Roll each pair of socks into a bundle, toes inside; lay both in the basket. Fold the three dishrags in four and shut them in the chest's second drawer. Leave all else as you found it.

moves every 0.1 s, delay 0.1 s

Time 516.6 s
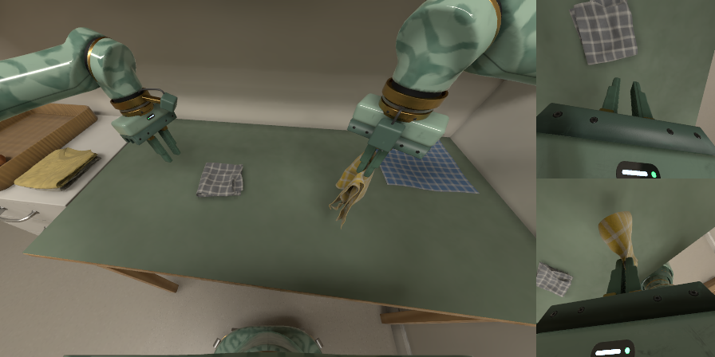C550 R548563311500600500576500435003e614517283 L439577338514599496457503410019e384528283 E500550

B494520499
B493523499
B491527499
B490529498
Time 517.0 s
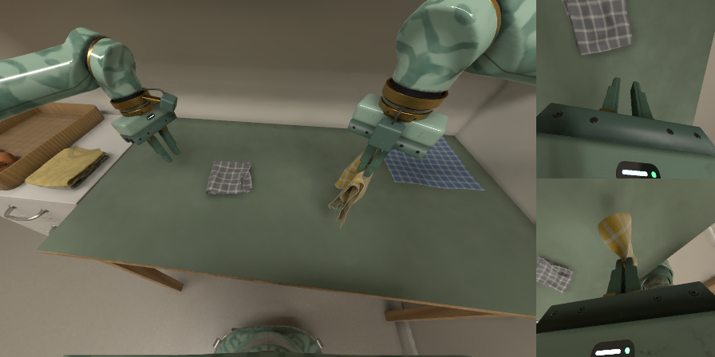C550 R548563311500600500576500435003e614517283 L439577338514599496457503410019e384528283 E500550

B490532498
B489535498
B488538498
B487541497
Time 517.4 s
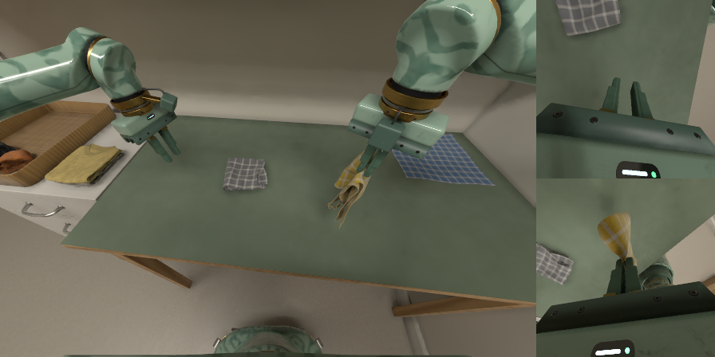C550 R548563311500600500576500435003e614517283 L439577338514599496457503410019e384528283 E500550

B487543497
B486546497
B485548497
B484551497
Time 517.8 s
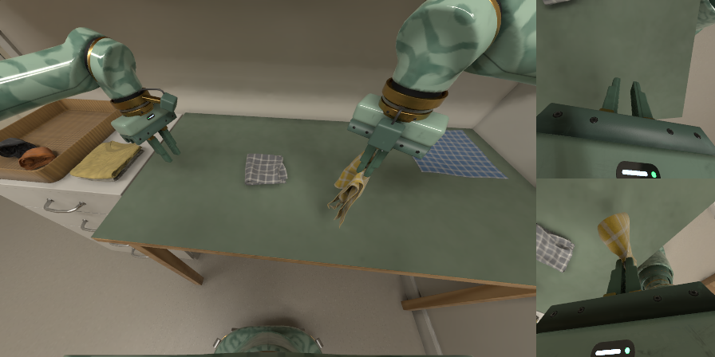C550 R548563311500600500576500435003e614517283 L439577338514599496457503410019e384528283 E500550

B483553497
B483554497
B482555497
B482556497
